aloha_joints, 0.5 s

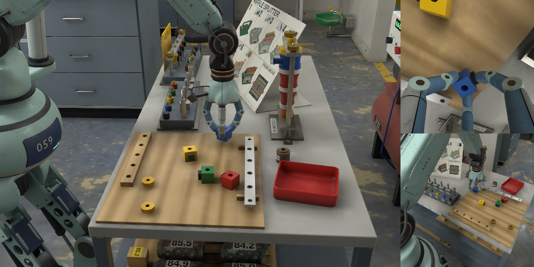R joints -20 43 90 -4 40 -84, 500 189 48, -1 0 -100, -29 96 0, 32, tips 0 -24 146, 20 11 146, -21 13 146. Torso joints 270. Base. Camera 861 -841 634, -34 81 -48, 93 37 -3
[-0.342, 0.749, 1.571, -0.066, 0.697, -1.472, 0.23, 0.000, -0.024, 0.146, 0.020, 0.011, 0.146, -0.021, 0.013, 0.146, 0.270, 0.000, 0.000, 0.000]

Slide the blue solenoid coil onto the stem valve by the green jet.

[-0.488, 0.590, 1.689, -0.092, 0.745, -1.462, 0.12, 0.000, -0.013, 0.141, 0.007, 0.004, 0.140, -0.008, 0.004, 0.139, 0.270, 0.000, 0.000, 0.000]
